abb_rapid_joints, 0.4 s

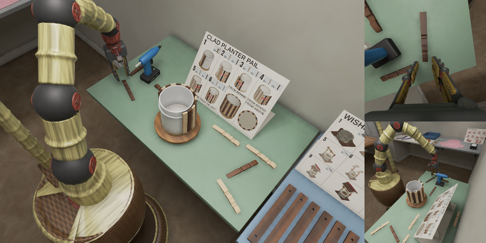R joints -40 23 17 97 0 43 -30, 475 376 52, 0 0 -100, -94 34 0, 40. Torso joints 123. Base. Camera 23 -472 1001, 40 38 -83, 69 -72 0
MoveAbsJ [-40.2,23.0,17.0,96.6,-0.2,43.3,-29.8], vmax, fine, tool0;
g_MoveTo 39.7;
Set_torso [122.8];
Set_base [0.0,0.0,0.0];

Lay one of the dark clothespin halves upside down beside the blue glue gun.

MoveAbsJ [-40.2,23.4,17.0,96.3,-0.2,43.3,-29.8], vmax, fine, tool0;
